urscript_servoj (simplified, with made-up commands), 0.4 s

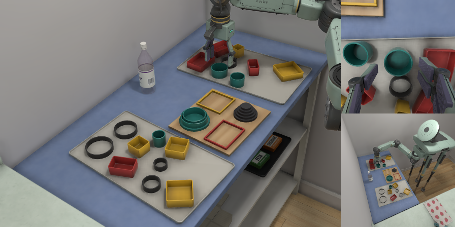R joints 68 105 -83 91 -75 96 -64, 725 -193 72, 0 0 -100, 100 -2 0, 74. Torso joints 549. Base. Camera 49 944 883, 49 -61 -62, -81 -59 -6
servoj([1.1954, 1.8274, -1.4543, 1.5964, -1.3123, 1.6750, -1.1226])
rq_move(99)
set_torso([0.549])
set_base([0.000, 0.000, 0.0000])

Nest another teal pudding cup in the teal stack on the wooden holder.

servoj([1.1980, 1.7981, -1.4845, 1.6213, -1.3440, 1.6415, -1.1116])
rq_move(100)
